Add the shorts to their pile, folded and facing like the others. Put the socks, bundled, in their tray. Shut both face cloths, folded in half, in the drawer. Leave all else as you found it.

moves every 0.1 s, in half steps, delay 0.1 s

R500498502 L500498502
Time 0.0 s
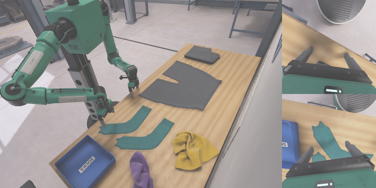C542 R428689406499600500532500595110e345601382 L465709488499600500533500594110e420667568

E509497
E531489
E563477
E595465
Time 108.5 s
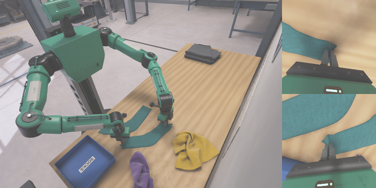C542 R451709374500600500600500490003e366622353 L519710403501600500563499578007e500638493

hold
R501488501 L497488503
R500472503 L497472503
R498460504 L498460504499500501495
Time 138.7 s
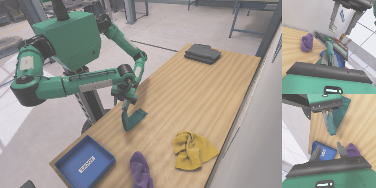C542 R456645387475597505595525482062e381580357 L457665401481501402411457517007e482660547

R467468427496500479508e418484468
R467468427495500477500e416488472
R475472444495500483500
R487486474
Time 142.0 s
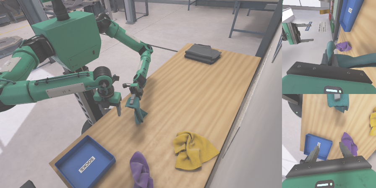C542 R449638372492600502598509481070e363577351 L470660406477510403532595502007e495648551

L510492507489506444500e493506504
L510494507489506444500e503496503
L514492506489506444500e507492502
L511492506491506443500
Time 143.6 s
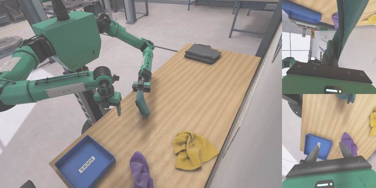C542 R449638372492600502598509481070e363577351 L479657410478516404597500478007e499643555

L496496501
hold
hold
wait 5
L492494494495504477500
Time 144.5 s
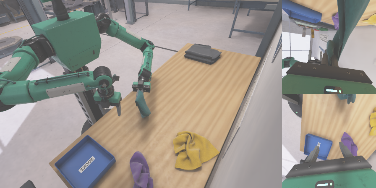C542 R449638372492600502598509481070e363577351 L479657410478516404597500478007e499643555

L488494487493508457500
L486494485493510449500
L488494487493512449500
L489492488492512450500
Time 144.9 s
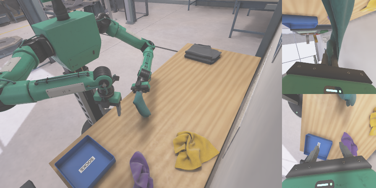C542 R449638372492600502598509481070e363577351 L477656407476518405589465471007e501641551

L490494490492510450500
L490496490492512450500
L490494490492512450500
L492494491492512450500
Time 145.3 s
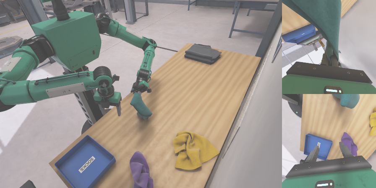C542 R449638372492600502598509481070e363577351 L475655404475522406563429467007e504636548

L490494493492514450500
L495492494490514449500
L493494496490514449500
L493494496490514452500
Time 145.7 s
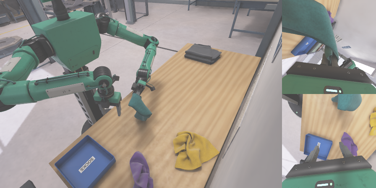C542 R449638372492600502598509481070e363577351 L474655402474524407532411468007e508630544

L494494497490514452500
L497496497489516450500
L497496497489516450500
L499496499492516450500
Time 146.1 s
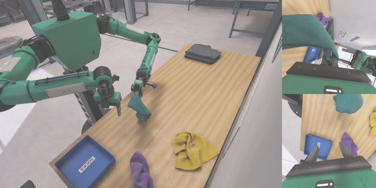C542 R449638371492600502598509481070e363577351 L474654401472527408488404475007e512622541

L499498501492516450500
L500496503489516450500
L500498503490518452500
L503498503490518452500
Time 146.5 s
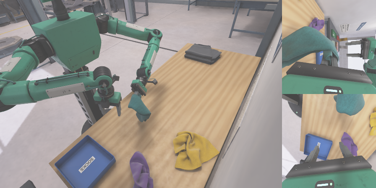C542 R449638372492600502598509481070e363577351 L475654401471530409454412485007e515613538

L506498503492518450500
L504500504492518450500
L505498506490520452500
L508500509492520453500
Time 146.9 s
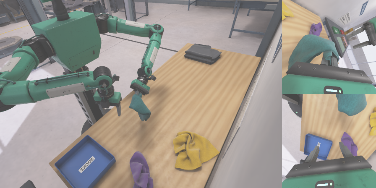C542 R449638372492600502598509481070e363577351 L476654402470535411424435500007e517604535

L511500509493520452500
L511500509492520450500
L514500509493520452500
L515502510493522452500
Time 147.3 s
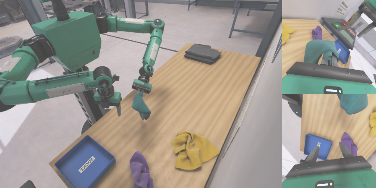C542 R449638372492600502598509481070e363577351 L479655403471540413407468516007e519594533

L515500510493520454500
L510500507497512473500
L501498504500504492500
L499498501
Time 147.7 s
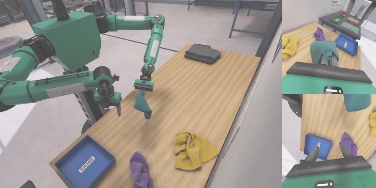C542 R449638372492600502598509481070e363577351 L482655405471544415404489527007e519588532

hold
hold
hold
hold
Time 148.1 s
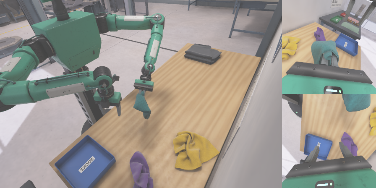C542 R449638372492600502598509481070e363577351 L482655405471544415404488526007e519588532

L500498503
hold
hold
hold
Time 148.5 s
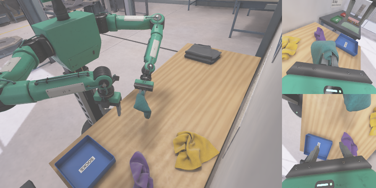C542 R449638372492600502598509481070e363577351 L482655405471544415404488526007e519588532

hold
hold
hold
hold
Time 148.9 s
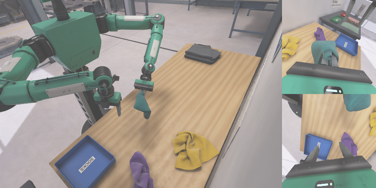C542 R449638372492600502598509481070e363577351 L482655405471544415404488526007e519588532

hold
hold
hold
L497498503499500499500
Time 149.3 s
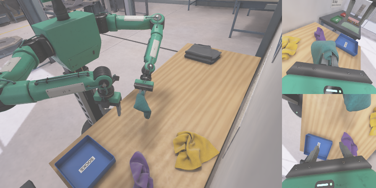C542 R449638372492600502598509481070e363577351 L482655405471544415404488526007e519588532

hold
hold
hold
hold
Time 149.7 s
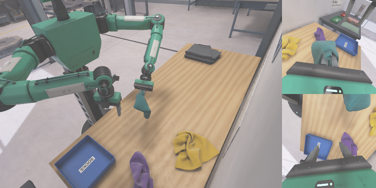C542 R449638372492600502598509481070e363577351 L482655405471544415404489526007e519589533

hold
hold
hold
hold
hold
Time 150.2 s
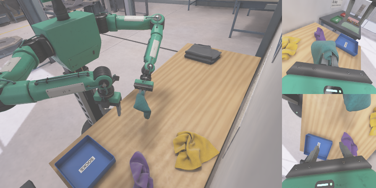C542 R449638372492600502598509481070e363577351 L482655405471544415404489526007e519589533

hold
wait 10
L499498501494510481500
L499498501488518464500
L499498501486520459500
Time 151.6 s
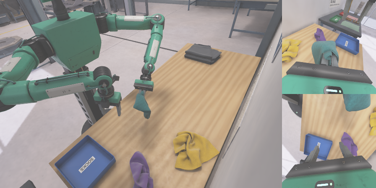C542 R449638372492600502598509481070e363577351 L482655405471544415406503533007e519589532

L499498501486522459500
L499498501486522459500
L499498501486520459500
L497498503486520459500
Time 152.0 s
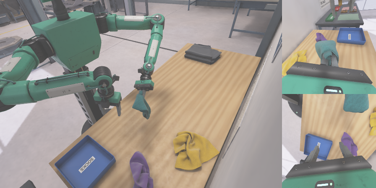C542 R449638372492600502598509481070e363577351 L482655405471544415419536546007e519589532

L497496503486520459500
L499498501484520460500
L499498501486522459500
L499498501486520459500
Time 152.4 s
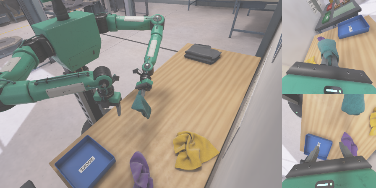C542 R449638372492600502598509481070e363577351 L482655405471543415443564552007e519590533

L499496501486520459500
L499498501486520459500
L499496501486520459500
L499498501486520459500
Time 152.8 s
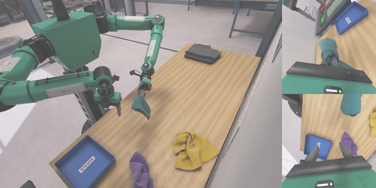C542 R449638372492600502598509481070e363577351 L482655405471543414474583550007e519590533

L499498501486520459500
L497498503486520459500
L497498503486522459500
L499498501486520459500
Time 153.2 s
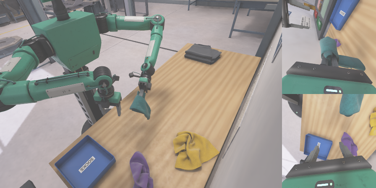C542 R449638372492600502598509481070e363577351 L482655405471543414510590541007e519591533

L499498501486520459500
L496496501486520459500
L497498503486520459500
L497498503486520459500
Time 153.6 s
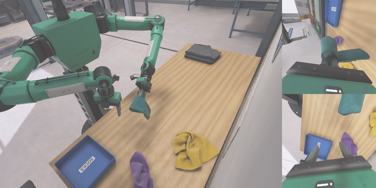C542 R449638372492600502598509481070e363577351 L482655405471542414544586527007e519591533

L499498501486520459500
L499496501486520459500
L499498501486520459500e498524507
L497498503486520459500
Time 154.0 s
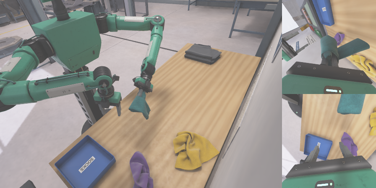C542 R449638372492600502598509481070e363577351 L482655405470542414571569509007e519592534

L497498503484520457500e497534511
L496496501484520457500e494550514
L496498501486518459500e492554515
L496496501487514466500e497516500
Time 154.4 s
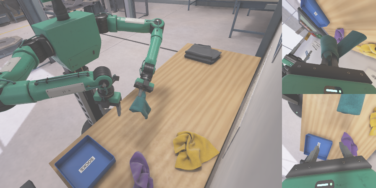C542 R449638372492600502598509481070e363577351 L482655405471542414591540489007e518600537

L492498500491512473500e505434465
L493496501491512476500
L494496503491512473500
L494500505488516467500
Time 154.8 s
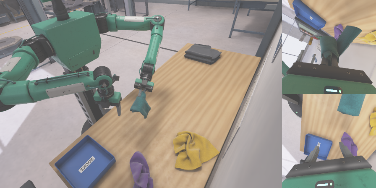C542 R449638371492600502598509481070e363577351 L482655405471541414595523479007e519591533

L496498504487520460500e497500494
L494498503487520457500
L494498503486520456500
L496496501484520457500
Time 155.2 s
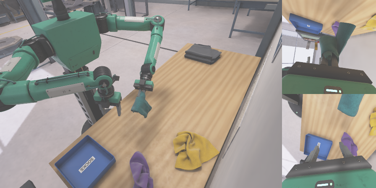C542 R449638372492600502598509481070e363577351 L482655405471541414593490464007e519592534

L497498503484520457500
L499498501484520457500
L499498501486518459500
L497500503486518459500
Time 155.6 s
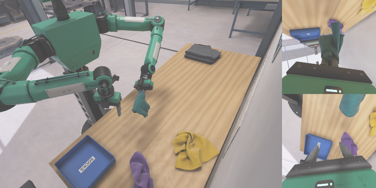C542 R449638372492600502598509481070e363577351 L481655405471541414578457454007e519593534

L497500503487516466500
hold
L499498501499502496500
hold
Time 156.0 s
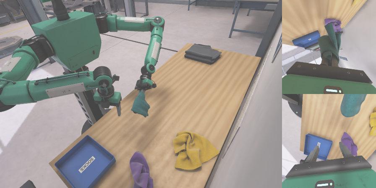C542 R449638372492600502598509481070e363577351 L481655405471541413566443451007e519593535

hold
hold
hold
hold
